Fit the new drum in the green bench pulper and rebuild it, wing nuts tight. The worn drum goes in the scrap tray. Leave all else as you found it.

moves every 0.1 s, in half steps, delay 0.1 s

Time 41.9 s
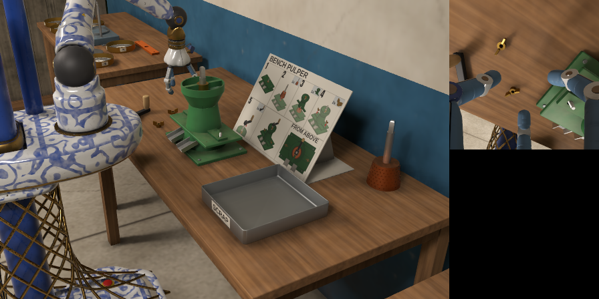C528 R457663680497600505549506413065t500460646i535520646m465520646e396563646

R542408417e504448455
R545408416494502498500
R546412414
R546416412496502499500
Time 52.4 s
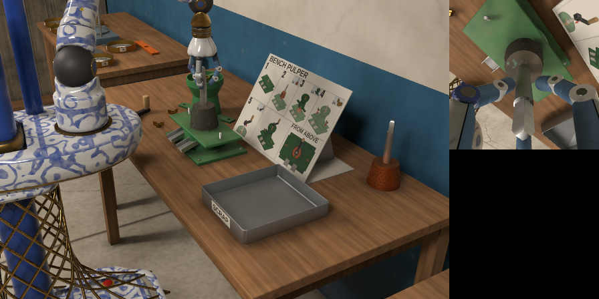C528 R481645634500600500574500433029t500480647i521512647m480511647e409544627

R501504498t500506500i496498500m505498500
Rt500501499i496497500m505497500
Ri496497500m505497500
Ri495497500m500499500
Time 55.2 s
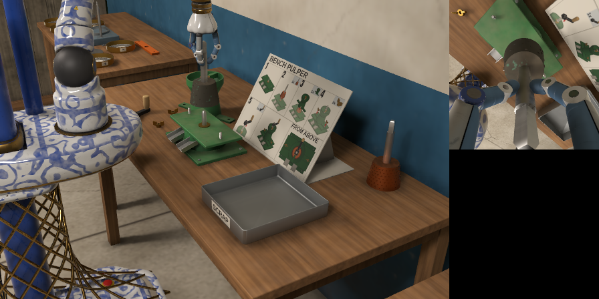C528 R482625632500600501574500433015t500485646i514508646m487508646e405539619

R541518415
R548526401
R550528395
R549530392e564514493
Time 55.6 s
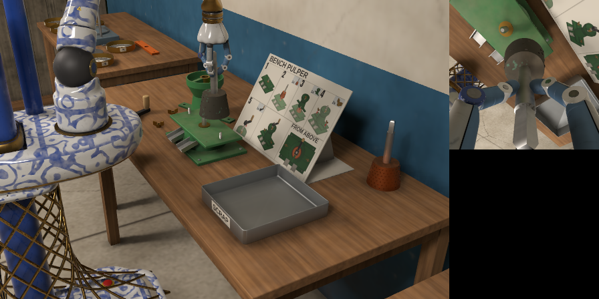C528 R490629615500600501574501433015t500485646i514508646m487508646e414538616

R550530390e570518493
R550528390e575520487
R550528390
R549528392
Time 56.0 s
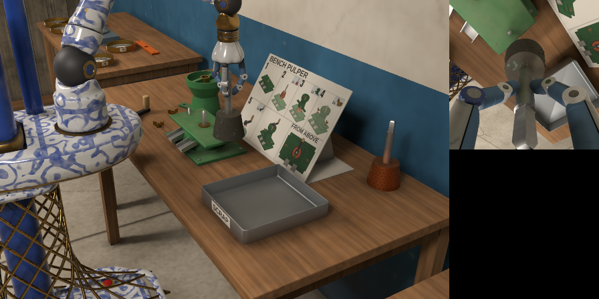C528 R502636589500600501574501433015t500485646i514508646m487508646e429542614

R551528393
R552528391
R549528392e579542456
R549528392
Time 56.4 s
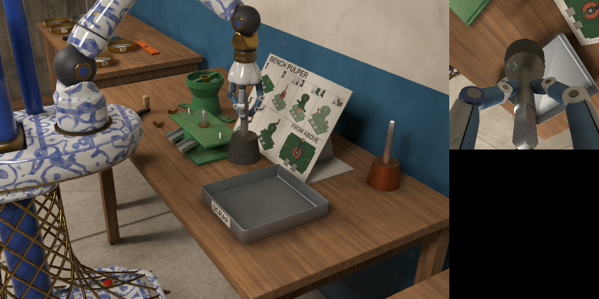C528 R512643569500600501574501433015t500485646i514508646m487508646e447549606

R550532397
R545540404
R537548420
R526548446
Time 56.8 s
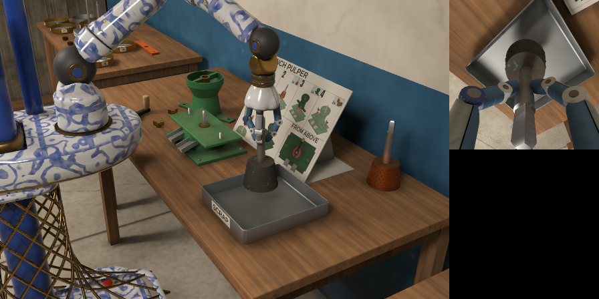C528 R523652545500600500574501433015t500485646i514508646m487508646e463559594

R514544473
R505536493e518526498
R502526501e511518504
R501514503500500500500
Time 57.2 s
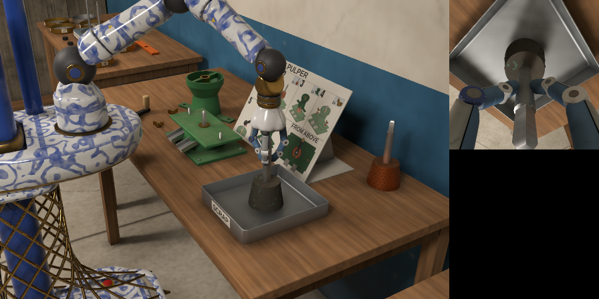C528 R526661539500600500574500433015t500485646i514508646m487508646e470567589

R497504501
hold
hold
R500500500
R500504500t500514493i483489490m517490490
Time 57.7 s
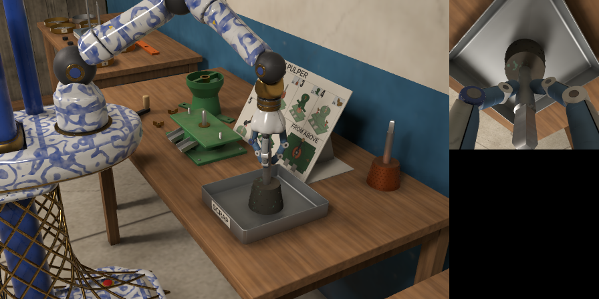C528 R526663539500600500574500433015t500485646i514508646m487508646e470568589

Rt500501500i499500500m501500500
Rt500499500i501500500m499500500
Rt500498500i501500500m499500500
R500496500t500498499i501500499m499501499
R500476500t500498499i502501499m498501499
R500448500t500491500i507505500m493504500
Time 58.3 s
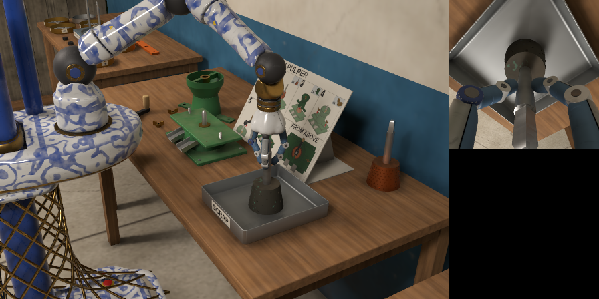C528 R526663539500600500574500433021t500482646i517509646m484509646e470568589

R500424500t500486500i512507500m488507500
R502410501t500484501i513508501m486508501
R502408501
R500422500
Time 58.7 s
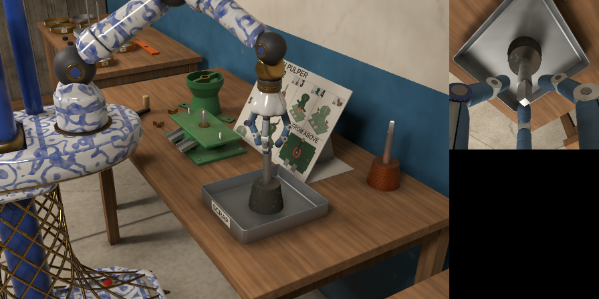C528 R526651539500600500574500433040t500472646i524514646m477514646e466562589

R500444500
R500466500e495494502
hold
hold
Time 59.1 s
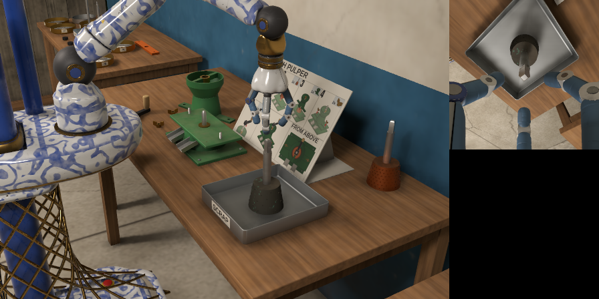C528 R526636539500600500574500433056t500464647i531518647m469518647e463558588

hold
hold
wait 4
B501497500
B506490500
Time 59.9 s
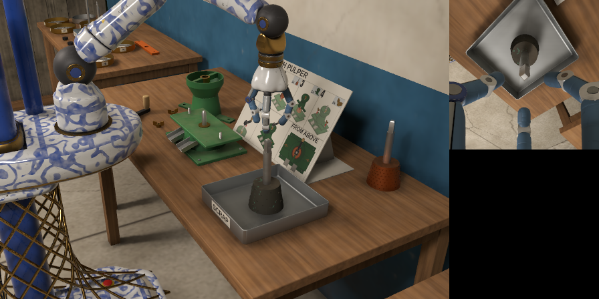C528 R526636539500600500574500433056t500464647i531518647m469518647e463558588

R501502498 B513480500
B520470500
B525460500
B529453500
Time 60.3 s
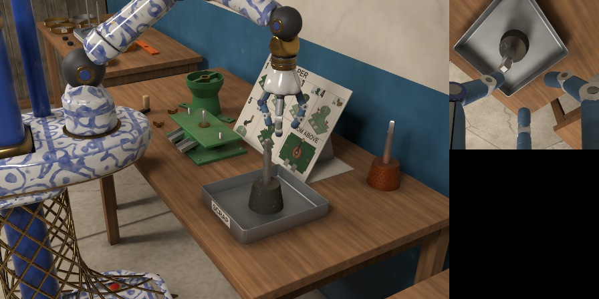C528 R535636533500600500574500433056t500464647i531518647m469518647e471558583

B532449500
B535446501
B535445501
B534445500
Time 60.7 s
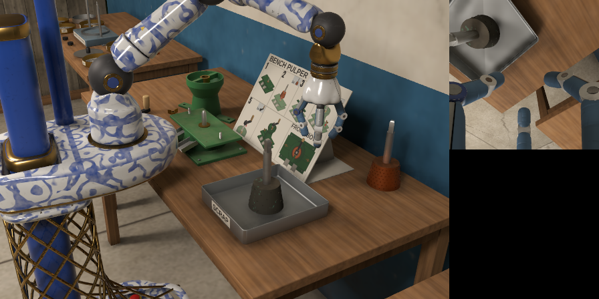C528 R557636518500600500574500433056t500464647i531518647m469518647e491558569

B532449500
B528455500
B523462500
B517472500
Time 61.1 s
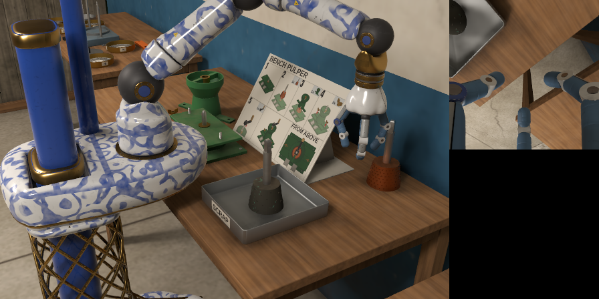C528 R577636504500600500574500433056t500464647i531518647m469518647e512558554

B512482500
hold
hold
hold
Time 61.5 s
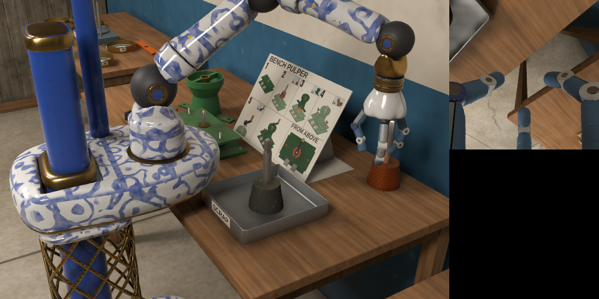C528 R584636499500600500574501433056t500464647i531518647m469518647e521558548

hold
hold
hold
hold
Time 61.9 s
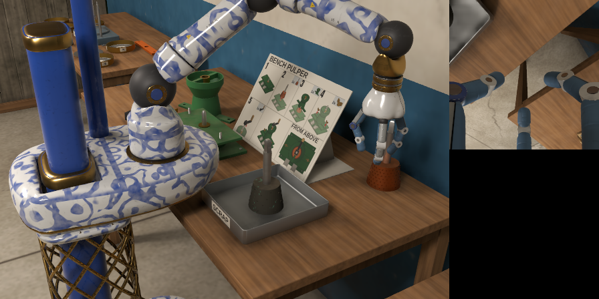C528 R583636499500600500574500433056t500464647i531518647m469518647e520558548

R507500517500502500500
R512502538500506500500
R521504565500508500500
R530506587500512500500
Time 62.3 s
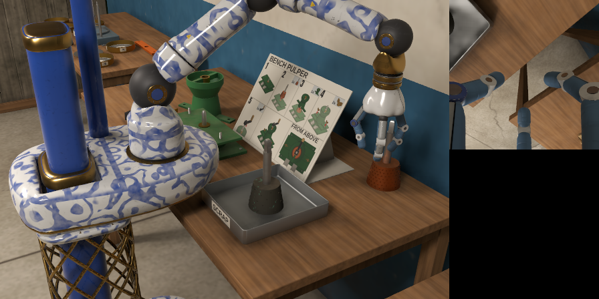C528 R585636505500600500572500431056t500464647i531518647m469518647e520558550

R536508607500514500500
R539508616500516500500
R540508619500516500500
R540508619500516500500e506534549
